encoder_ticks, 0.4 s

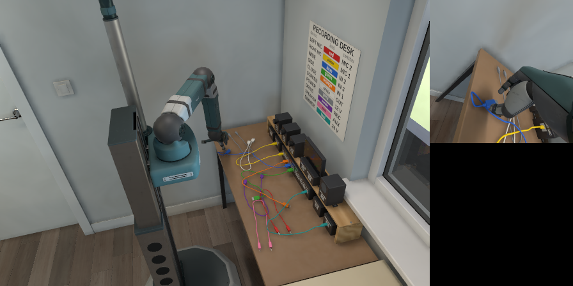R joints -58 77 98 -41 -10, 346 468 62, 17 8 -98, 41 90 15, 17, tips 15 24 124, 15 70 126, 6 43 74. Torso joints 804. Base. Camera 86 -1004 1219, 11 79 -60, 98 -20 -9
1393,2925,3164,1580,1935,17,15,24,124,15,70,126,6,43,74,804,0,0,2048

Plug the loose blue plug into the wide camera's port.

1380,2945,3173,1503,1758,17,15,24,124,15,70,126,6,43,74,804,0,0,2048
